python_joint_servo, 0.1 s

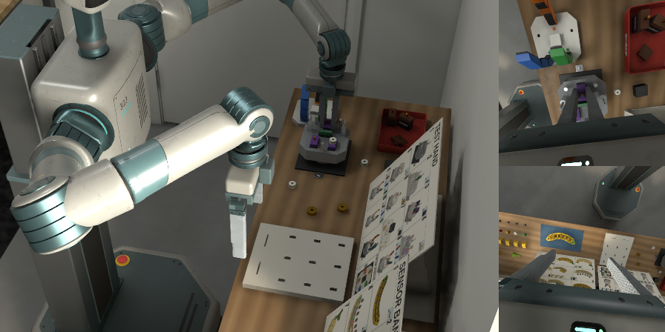R joints 147 56 -122 108 -57 98 -134, 483 -360 414, 0 0 -100, 0 100 0, 128. L joints 93 59 -101 112 88 -81 -37, 548 343 92, 0 0 -100, 100 0 0, 19. Torso joints 643. Base. Camera 702 -1270 1435, -17 71 -68, 98 22 -1
right.servo_j([2.566, 0.972, -2.132, 1.885, -0.993, 1.706, -2.345])
right.gripper.move(0.128)
left.servo_j([1.616, 1.029, -1.762, 1.955, 1.534, -1.417, -0.648])
left.gripper.move(0.019)
torso.move(0.643)
base.move(0.000, 0.000, 0.000)

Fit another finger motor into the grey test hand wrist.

left.servo_j([1.596, 1.027, -1.767, 1.952, 1.514, -1.400, -0.646])
left.gripper.move(0.000)
